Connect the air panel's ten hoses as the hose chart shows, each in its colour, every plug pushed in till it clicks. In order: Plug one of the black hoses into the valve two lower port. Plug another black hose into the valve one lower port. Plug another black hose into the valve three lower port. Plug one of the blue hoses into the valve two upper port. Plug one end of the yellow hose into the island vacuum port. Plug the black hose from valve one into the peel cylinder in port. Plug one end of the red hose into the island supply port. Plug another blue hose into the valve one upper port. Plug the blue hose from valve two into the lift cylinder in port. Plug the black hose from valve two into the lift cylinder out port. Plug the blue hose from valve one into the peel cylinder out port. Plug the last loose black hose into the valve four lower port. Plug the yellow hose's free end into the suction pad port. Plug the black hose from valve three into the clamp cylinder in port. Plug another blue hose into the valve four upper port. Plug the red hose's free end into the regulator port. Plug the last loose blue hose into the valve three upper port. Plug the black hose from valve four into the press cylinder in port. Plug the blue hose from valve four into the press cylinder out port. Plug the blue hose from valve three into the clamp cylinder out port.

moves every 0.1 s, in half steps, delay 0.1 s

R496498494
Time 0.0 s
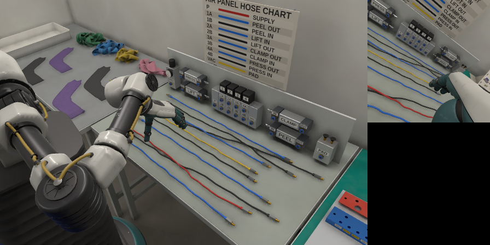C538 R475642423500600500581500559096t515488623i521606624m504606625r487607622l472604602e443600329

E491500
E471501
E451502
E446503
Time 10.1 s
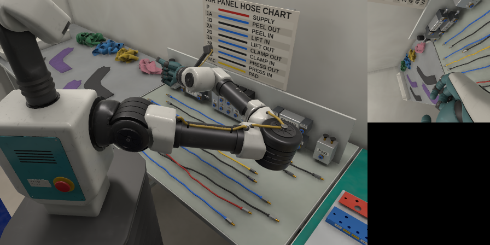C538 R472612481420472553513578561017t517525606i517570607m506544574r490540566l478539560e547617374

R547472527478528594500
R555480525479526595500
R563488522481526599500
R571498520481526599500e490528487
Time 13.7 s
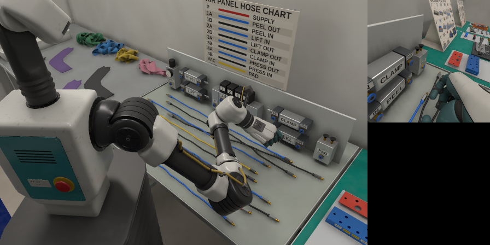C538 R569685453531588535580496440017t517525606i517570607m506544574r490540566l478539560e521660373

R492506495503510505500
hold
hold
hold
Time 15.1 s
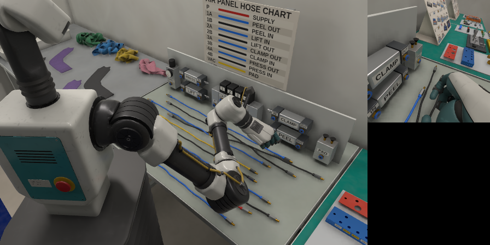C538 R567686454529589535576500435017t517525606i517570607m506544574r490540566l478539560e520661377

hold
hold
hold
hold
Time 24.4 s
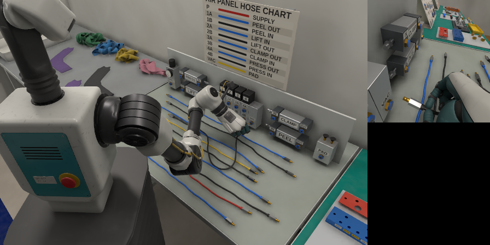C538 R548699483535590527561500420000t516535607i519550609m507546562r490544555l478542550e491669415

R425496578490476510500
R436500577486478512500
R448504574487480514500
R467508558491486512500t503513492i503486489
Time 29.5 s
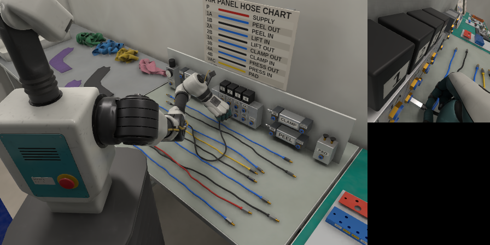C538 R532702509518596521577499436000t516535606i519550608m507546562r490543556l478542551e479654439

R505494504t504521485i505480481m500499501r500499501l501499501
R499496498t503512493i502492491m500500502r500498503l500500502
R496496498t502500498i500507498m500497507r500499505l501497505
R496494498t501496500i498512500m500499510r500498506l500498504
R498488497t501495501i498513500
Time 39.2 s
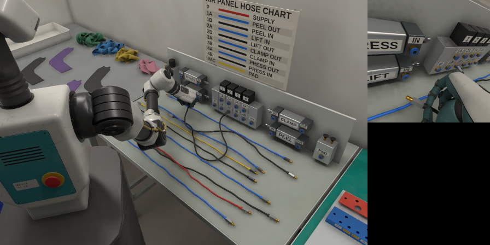C538 R495697531502597524600500494000t518537606i520553608m507545562r490543556l478542550e461662440

R545490458502538500500
R545490458502538500500
R545492458500540500500
R545494458500540498500
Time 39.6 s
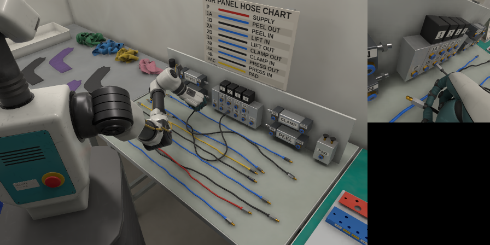C538 R504696522508597524594500467000t518537606i520553608m507545562r490543556l478542550e466662440

R546496460500538498500
R546508468502534500500
R548518478502530500500
R538524488500522500500
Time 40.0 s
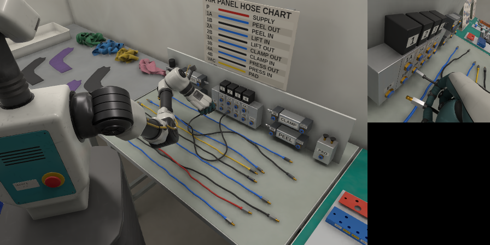C538 R515697515514597521582500443000t518537606i520553608m507545562r490543556l478542550e472660440

R528520495500514498500
R514512499500508500500
Ri501488493
hold
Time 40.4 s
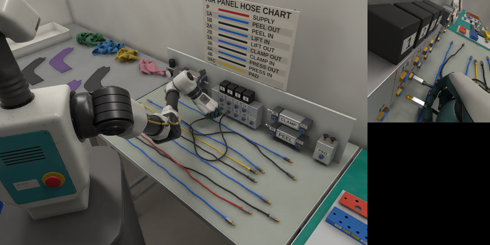C538 R521702513517597519575500433000t518537606i520553608m507545562r490543556l478542550e473657443

hold
hold
hold
hold
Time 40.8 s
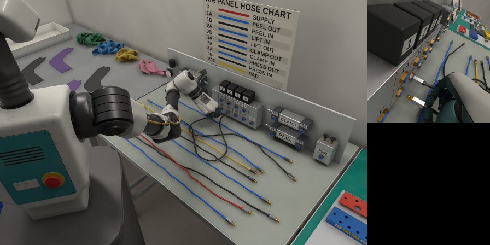C538 R521702513517597519574500433000t518537606i519553608m507545562r490543556l478542550e473657443

hold
hold
R502494500
R505494503
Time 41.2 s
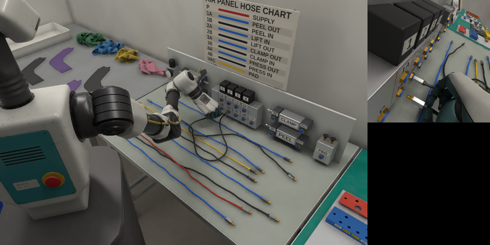C538 R521702513517597519575500433000t518537606i519553608m507545562r490543556l478542550e473657443

R505494505
R505496505
R505494505
R505496505
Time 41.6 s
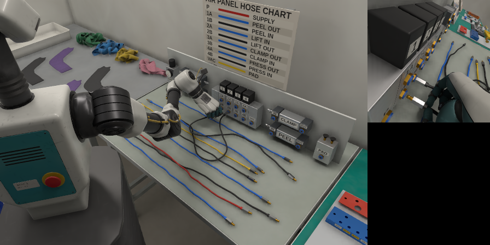C538 R522702515517597519575500433000t518537607i519553608m507545562r490543556l478542550e473655445

hold
hold
Rt501514492i502488492
Rt501513493i502489493
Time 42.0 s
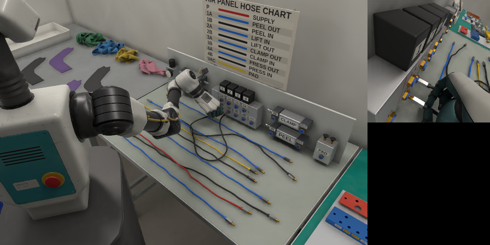C538 R523702516517597519575500433000t518537607i519553608m507545562r490543556l478542550e473654446

hold
hold
hold
R507496502
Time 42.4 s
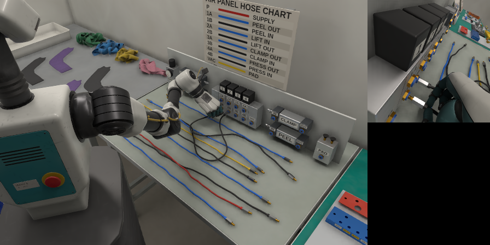C538 R523702516517597519575500433000t517537607i519553608m507545562r490543556l478542550e473654446

R512496507
R518494514t502514492i503487492
R518494516t502516490i503485490
R517492512t503519488i504483488
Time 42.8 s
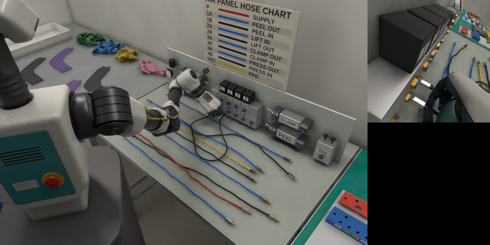C538 R524702517517597519575500433000t517537607i519553608m507545562r490543556l478542550e473652448

R512494507t503521486i504481486
Rt504523484i505480484
Rt504525482i505478482
hold
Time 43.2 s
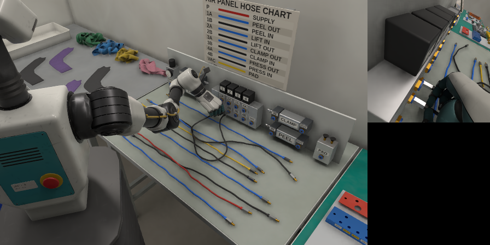C538 R525702518517597519575500434000t517537606i519553608m507545562r490543556l478542550e472651449

hold
hold
hold
hold
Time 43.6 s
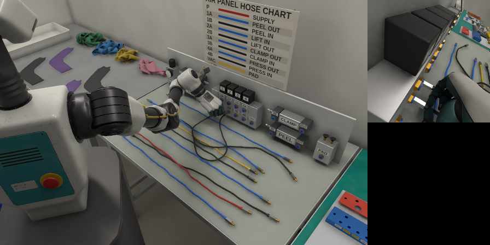C538 R525702517517597519575500434000t517537606i519553608m507545562r490543556l478542550e473651449

R505494503t504522485i505480485m500500501r500500501l500500501
R501494498t502512493i502491493m500499505r499500503
R500494498t501499500i500505499r500499505l501498505
R500492498t501494500i499510500m499499506r500498505l501497508
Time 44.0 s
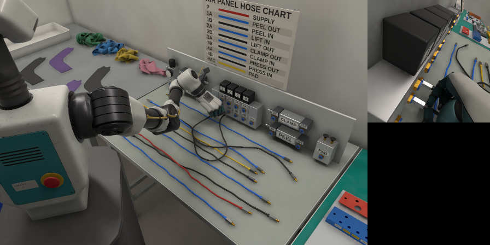C538 R525702517517597519575500434000t517537606i519553608m507544565r490543557l478542551e473652448

R499488496t500493500i498510500m499500506r500499504
R496482493t500494501i498508501m500500506
R483478492500496500500t500497500i499504500m500500502r500500502
R467474494500490500500t501500500i500500501m500500502r500500502
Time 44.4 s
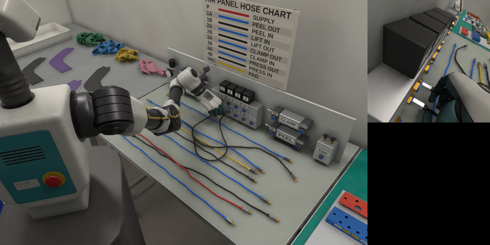C538 R525700517517597519575500434009t517530607i518564608m506544572r490542562l479539559e473652448

R444474500500482500500t500501500m500500502r500500502
R427474506498474500500i500498500m500500502r500500502
R413484516498468500500r500499501
R409492523498464500500r500499501
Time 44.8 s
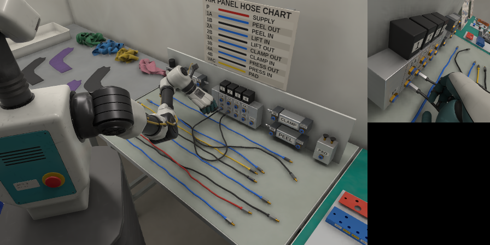C538 R513696518514597521584500445008t518531607i518563608m506544574r490542565l479539559e470658443

R405500526500460500500r500499501
R405500526500460500500
R405502526500460500500
R406502528498460500500
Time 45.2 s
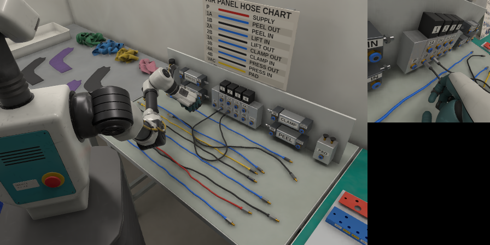C538 R493696524508597523596499470007t517531607i518563608m506544574r490540566l479539559e460662441

R406504528498460500500
R404502528500460500500
R405502526500460502500
R405502526500460502500
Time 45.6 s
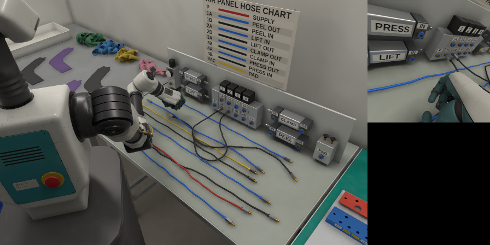C538 R474697530501597523600499499007t517531607i518563608m506544574r490540566l479539559e448664439

R406502528500460500500
R406502528500460500500
R406500528500460500500
R406502528500460500500
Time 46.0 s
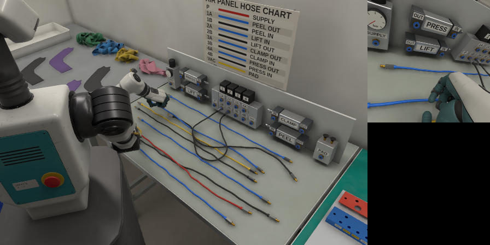C538 R454698536494597521596500527007t517531607i518563608m506544574r490540566l479539559e438663439

R407508525500462500500
R411516524500464500500
R431516520500472500500
R452514512500480500500
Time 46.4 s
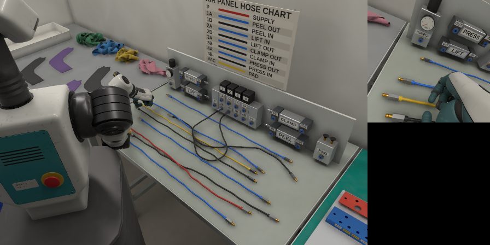C538 R436701542489598519586500551007t517531607i518563608m506544574r490540566l479539559e430661439

R474508504500490502500
hold
hold
hold
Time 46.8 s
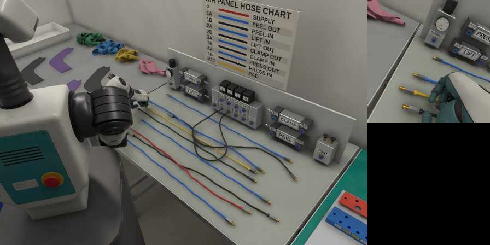C538 R431703543488598518582500557007t517531607i518563608m506544574r490540566l479539559e427660440

R500496498
R498508499500498498500
R498530500
R498540500500498498500
R498532499
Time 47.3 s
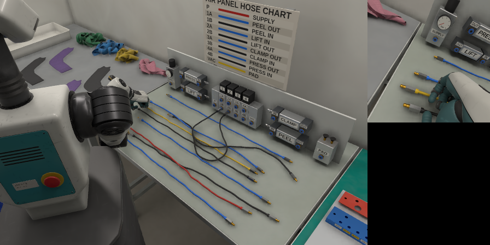C538 R431706543488598517582500558007t517531607i518563608m506544574r490540566l479539559e427659440

R498518499
hold
hold
R499506496
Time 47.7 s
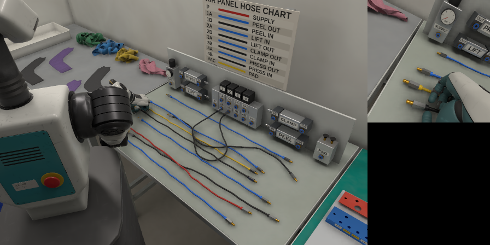C538 R431710543489598518582499558007t517531607i518563607m506544574r490540566l479539559e428659441

Rt500505500i500496501
hold
Ri500495500
Ri501494500
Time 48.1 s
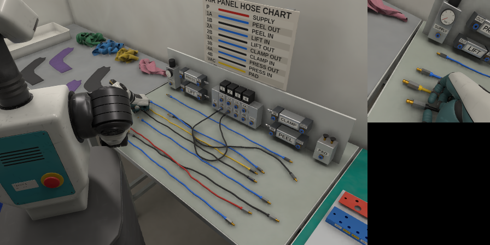C538 R431710544489598518582498558003t517535607i518561609m506544574r490540566l479539559e428659441

hold
Rt500497499i500498499
Rt501504497i502492496m500500499r500500499l500500499
Rt502513492i503485490m500500497r500500497l500501498
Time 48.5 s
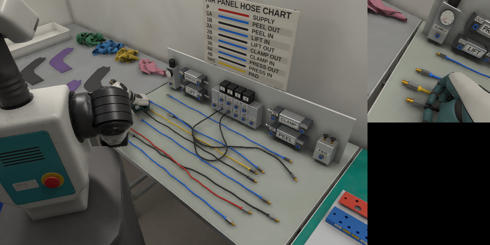C538 R431710544489598518582498558002t517535606i518560609m506544574r490540566l479539559e428659441

Rt503521487i505478485l501500497
Rt500498501i500498500m500500501r500500501l501500501
Rt501508496i501490494m500499500r500500501l501500500
Rt502516490i503482488m500500497r500501498l500501499
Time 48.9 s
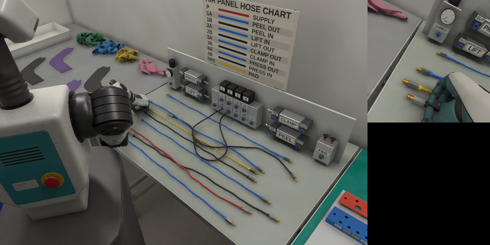C538 R431710543489598518582499558000t518538604i519556607m506544572r490540564l479539558e428659440

Rt503521487i505479485m500500497r500500497l500500497
Rm500500497r500500497l500500498
R497498497t503521486m500500497r500500497l501501498
R497490497i505480486l501501498
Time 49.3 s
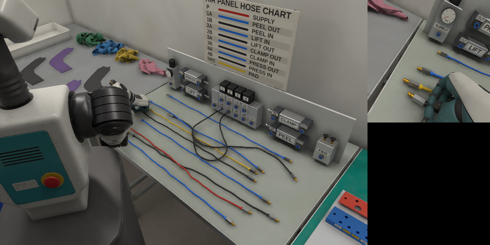C538 R431711543489598518582499558000t518540604i519554606m506543569r490540561l479539556e428659440

R497480497t503521486i505479485m500500497r500500497l500501498
R498468499t503518489i504482488m500500497r500501497l500500498
R498462499t502515492i503485491m500500497l500500498
R499462496t501511494i502488493m500500497r500501497l500501498
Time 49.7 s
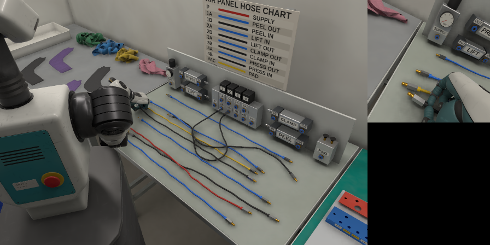C538 R431707543488598517582499558000t518539605i519554608m507543565r490541558l479540553e427659440

R500470498t501512493m500501498
R500480498t501511494i502488493r499501498l500501499
Rm500502499l500501499
Rr499501500
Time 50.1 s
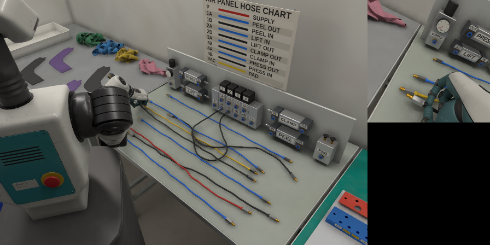C538 R431702543488598517582500558000t518539606i520555608m507544563r490542556l478542551e427659440

Rr500501500
R501496498
R516492490500506500500
R536486481500514500500
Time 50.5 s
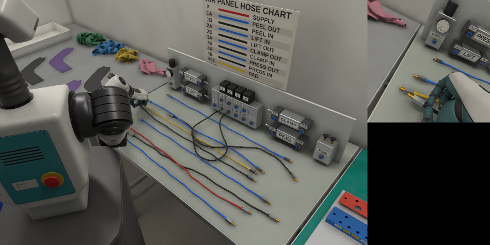C538 R431702543488598517582500558000t518539606i519554608m507546562r490543556l478542550e427659440

R562482468500524500500
R580480459500532500500
R589484453500536498500
R591488452500536498500t502513493i503487492
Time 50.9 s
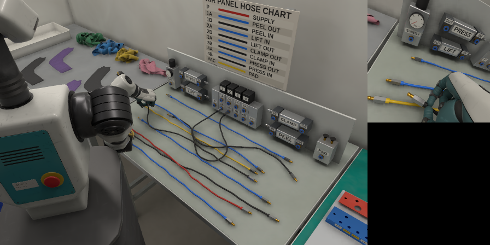C538 R445699537491598519591500542000t518539606i519554608m507546562r490543556l478542550e432663437

R590490455498536500500
R592488454498536500500t502512493
R592490454498536499500t502513492
R592490454500536498500t502512493
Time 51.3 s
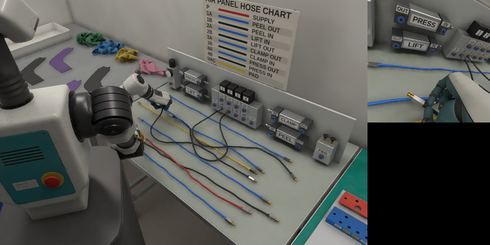C538 R464698527496598520598500517000t518539606i519554608m507546562r490543556l478542550e441667434

R592490454500536500500t501512493i502488492
R590488455500534500500
R592490454498536499500
R590492455498536499500i501488492
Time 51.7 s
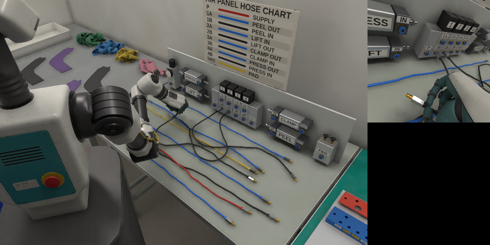C538 R484696518501598520600500492000t518539606i521554609m507546562r490543556l478542550e454669432

R592494454498536500500
R591494452500536500500
R592494454500536500500t502513492i503487491
R590496455500536498500t502512493i503488493
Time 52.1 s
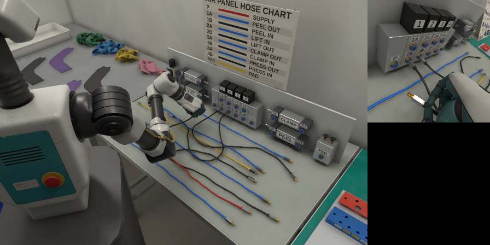C538 R503696509506598519594500467000t518539606i519554608m507546562r490543556l478542550e468668430

R592498454500536498500
R590502455498534500500
R586510464498532500500
R580518476500528500500t502513492i503487492
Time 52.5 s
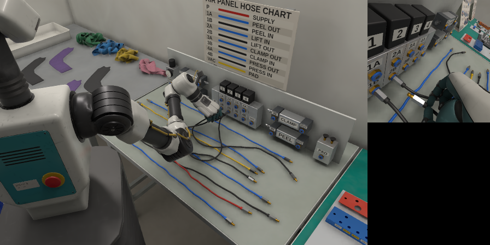C538 R522697500511598516583500444000t518539607i519554608m507546562r490543556l478542550e482664428

R563520488500520500500t502512493i503488493
R544518495500512500500t502515491i503486491
R520510499t503517489i504484489
hold
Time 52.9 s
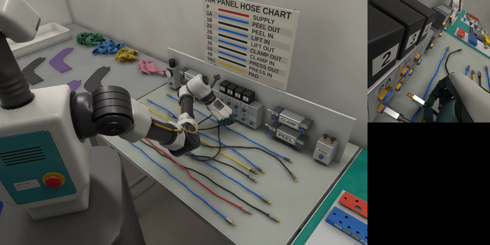C538 R534702498512598514575500434000t518539607i519554608m507546562r490543556l478542550e488659430

Rt502512493i503488493
hold
hold
R505496503500500498500
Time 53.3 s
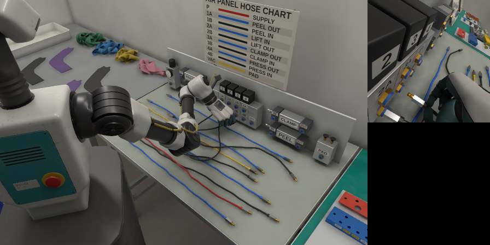C538 R534702498512598514575500434000t518538607i519554608m507546562r490543556l478542550e489659430

R510496508
R510496508i503488492
R508496506
R505496505
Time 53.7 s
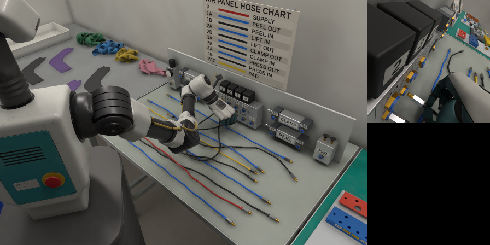C538 R536702500513598514575499434000t518538607i519554608m507546562r490543556l478542550e488658432

R505494505
hold
hold
Rt502515491i503486491
Rt503517489i504484489
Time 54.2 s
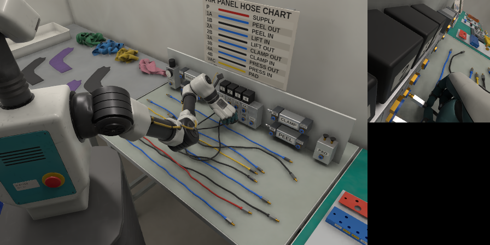C538 R537702501513598514575500434000t518538607i519554608m507546562r490543556l478542550e488657433

Rt503520487i504482487
R504496501t504523483i505479483
R510494506t504525481i506477481
R516492513
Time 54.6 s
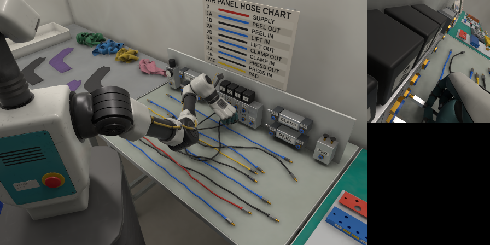C538 R538702501513598514575499434000t518539607i519554608m507546562r490543556l478542550e488657433

R517492516
R517492516
hold
hold
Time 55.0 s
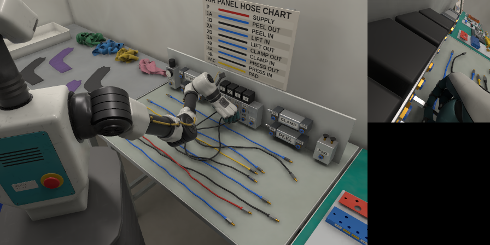C538 R539702502513598513575499434000t517539607i519554608m507546562r490543556l478542550e487655437

R505496503
R500496498t503518487i504484487m500500502r500499502l501499502
R500494498t501504497i501497496m500499507r500498506l501499503
Rt500494500i499508499m500497509r500499506l501497506
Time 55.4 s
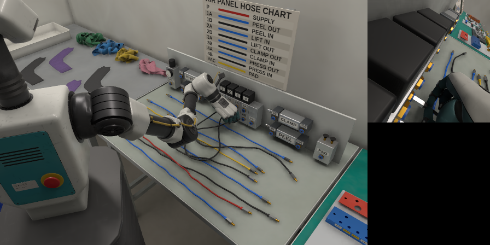C538 R539702502513598514575499434000t518539607i519554608m507545563r490542557l478542551e487656436

R498488499t500492501i499509500m500499506r500498508l501498507
R497482495t500493500r500499505
R498480482500504500500t500488501i499511500m500500502l500500503
R503476470500508500500t500491501i499508500m500499503r500500501
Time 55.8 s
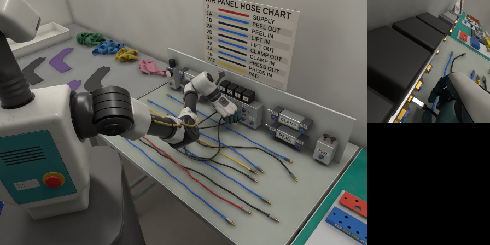C538 R539700502513598514575499434007t517532607i518562608m507544570r490540565l479539559e488656435

R517474452502516500500m500500504r500500501
R531474436502524500500t500499499
R548484422502532500500
R560496417501536498500
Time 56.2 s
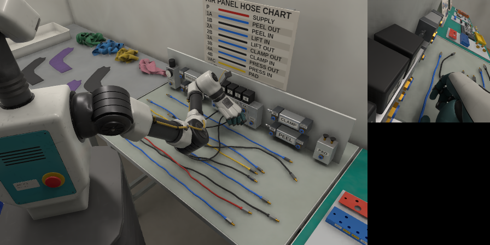C538 R544696492516598513566500425018t517524607i517570608m507544574r490540566l479539559e496655428

R566502417501538498500
R566502417501538498500
R566502417501538498500
R564504418501536498500
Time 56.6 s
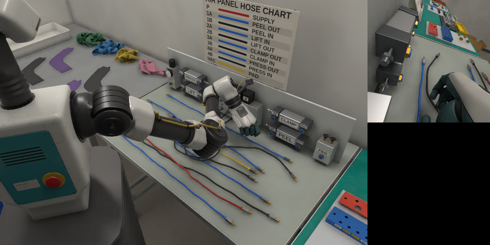C538 R558697475521597510543500410017t517525606i517570608m507544575r490540566l479539559e509649418

R566502417501538498500
R564502418501538498500
R562510420500536498500
R557516424500534498500
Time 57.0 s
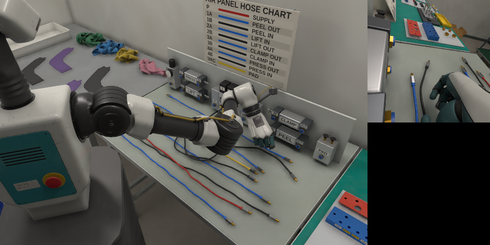C538 R572699458525597505518501402017t517525606i517570608m507544575r490540566l479539559e520638410

R545518439500526498500
R529514458500518498500
R511508477500510498500
hold
